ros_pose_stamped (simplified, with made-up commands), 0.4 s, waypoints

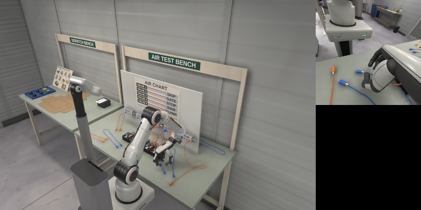R 429 19 891, -27 -27 -92, -71 70 0, 13, tips 25 42 154, 24 92 157, 9 61 105, -14 57 94, -30 55 84. Base. Camera -537 -763 2063, 67 57 -46, 64 -77 -2
pose: {position: {x: 0.4292, y: 0.0191, z: 0.8908}, orientation: {x: 0.379, y: -0.905, z: 0.074, w: 0.179}}
gripper: {position: 0.0133}
thumb: {thumb_x: 0.0248, thumb_y: 0.0419, thumb_z: 0.1545}
index: {index_x: 0.0245, index_y: 0.0919, index_z: 0.1568}
middle: {middle_x: 0.0086, middle_y: 0.0613, middle_z: 0.1051}
ring: {ring_x: -0.0142, ring_y: 0.0574, ring_z: 0.0936}
little: {little_x: -0.0303, little_y: 0.0555, little_z: 0.0843}
base: {forward: 0.0000, left: 0.0000, turn_left: 0.000}

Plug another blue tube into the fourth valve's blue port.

pose: {position: {x: 0.4285, y: 0.0175, z: 0.8765}, orientation: {x: 0.388, y: -0.901, z: 0.077, w: 0.177}}
gripper: {position: 0.0135}
thumb: {thumb_x: 0.0247, thumb_y: 0.0420, thumb_z: 0.1545}
index: {index_x: 0.0247, index_y: 0.0920, index_z: 0.1567}
middle: {middle_x: 0.0084, middle_y: 0.0618, middle_z: 0.1050}
ring: {ring_x: -0.0143, ring_y: 0.0573, ring_z: 0.0936}
little: {little_x: -0.0298, little_y: 0.0558, little_z: 0.0836}
base: {forward: 0.0001, left: 0.0001, turn_left: 0.000}
